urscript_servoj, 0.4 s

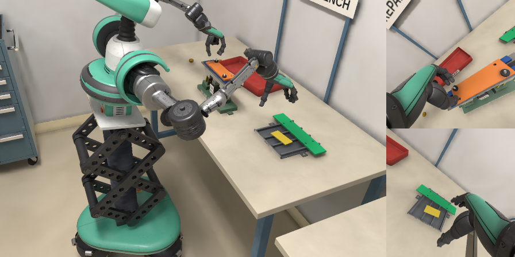R joints 86 87 -57 110 82 -75 23, 494 -402 1070, 1 0 -100, 100 0 1, 96, tips 15 -12 123, 21 106 124, 4 106 125, -13 107 122, -28 104 102. L joints 130 39 -101 118 79 -80 81, 472 60 1071, 0 1 -100, -100 -1 0, 35, tips 15 -22 124, 24 -71 125, 6 -71 126, -10 -40 66, -22 -39 59. Torso joints 228. Base. Camera -255 -1315 1750, 34 74 -58, 92 -40 2
servoj([1.5008, 1.5202, -1.0021, 1.9115, 1.4308, -1.3036, 0.3968]) # right
rq_move(0) # right
set_thumb([0.015, -0.012, 0.123]) # right
set_index([0.021, 0.106, 0.124]) # right
set_middle([0.004, 0.106, 0.125]) # right
set_ring([-0.013, 0.107, 0.122]) # right
set_little([-0.028, 0.104, 0.102]) # right
servoj([2.2713, 0.6890, -1.7641, 2.0668, 1.3864, -1.3961, 1.4054]) # left
rq_move(163) # left
set_thumb([0.015, -0.022, 0.124]) # left
set_index([0.024, -0.071, 0.125]) # left
set_middle([0.006, -0.071, 0.126]) # left
set_ring([-0.010, -0.040, 0.066]) # left
set_little([-0.022, -0.039, 0.059]) # left
set_torso([0.228])
set_base([0.000, 0.000, 0.0000])

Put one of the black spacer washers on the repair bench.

servoj([1.5000, 1.5200, -1.0027, 1.9113, 1.4311, -1.3023, 0.3970]) # right
servoj([2.2590, 0.3635, -1.7256, 1.9056, 1.4136, -1.4293, 1.5687]) # left
rq_move(164) # left
set_thumb([0.015, -0.021, 0.124]) # left
set_little([-0.021, -0.039, 0.059]) # left
set_base([0.000, 0.000, -0.0002])
